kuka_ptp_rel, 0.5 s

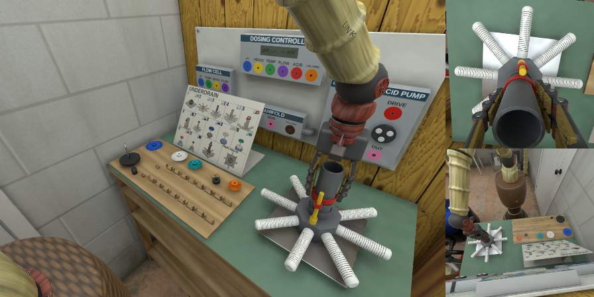R joints 36 32 24 74 0 48 -32, 578 -395 169, 0 0 -100, 6 100 0, 58. Torso joints 282. Base. Camera 112 -348 571, 73 39 -56, 45 -89 -3

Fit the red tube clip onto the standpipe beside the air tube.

PTP_REL {A1 0.12, A2 0.25, A3 0.29, A4 0.04, A5 0.22, A6 -0.69, A7 -0.22}
GRIP(67.7)
